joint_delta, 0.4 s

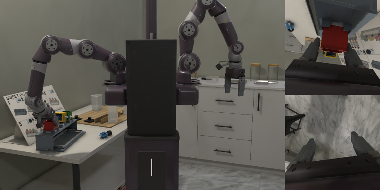R joints 92 -3 21 135 0 27 -25, 52 -416 299, 0 0 -100, 92 40 0, 94. L joints 112 63 6 98 -129 -54 14, 70 535 136, 72 -10 -69, 14 99 1, 64. Torso joints 786. Base. Camera -1558 -2 592, 98 3 -19, 3 -100 -1

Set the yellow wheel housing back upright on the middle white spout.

L500444494537486483523506 B500500500
